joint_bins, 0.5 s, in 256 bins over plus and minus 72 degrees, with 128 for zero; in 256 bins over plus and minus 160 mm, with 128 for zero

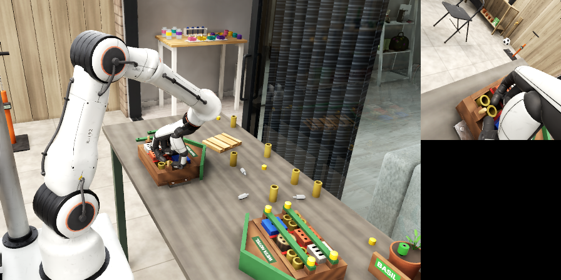R joints -22 14 111 20 77 -139, 430 291 50, 1 0 -100, -46 89 0, 15, tips 24 41 154, 25 90 156, 9 64 89, -14 60 80, -31 60 73. Torso joints 453. Base. Camera 16 -785 720, 42 79 -44, 89 -45 4

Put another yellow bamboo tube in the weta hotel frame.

130 125 123 122 137 128 50 127 121 128 127 137 128 128 128 134 128 127 132 128 127 132 128 128 128 128
